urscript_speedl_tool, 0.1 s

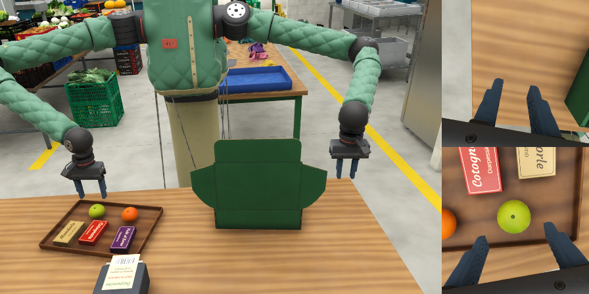R -488 685 954, 0 100 -5, -100 0 8, 71. L 371 632 925, 0 100 0, -100 0 8, 32. Base. Camera 778, -3 48 88, 100 6 0

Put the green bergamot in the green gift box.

speedl(in_tool([0.010, -0.006, 0.143, 0.00, 0.00, 0.00]), a=5) # right
rq_move(91) # right
speedl(in_tool([0.000, 0.000, 0.000, 0.00, 0.00, 0.00]), a=5) # left
rq_move(181) # left
set_base([0.000, 0.000, 0.00])
